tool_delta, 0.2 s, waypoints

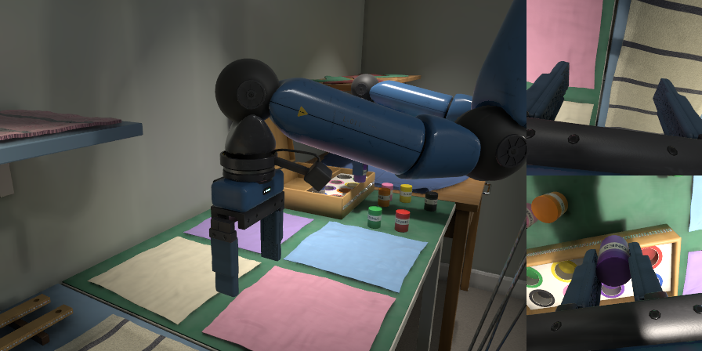R 271 301 1112, 0 100 0, -52 0 -85, 33. L -18 260 481, 0 100 0, -52 0 -85, 94. Base. Camera 426, 0 27 96, 100 1 0

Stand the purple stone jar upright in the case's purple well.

R462491496500500500497 L500500500 B500500500
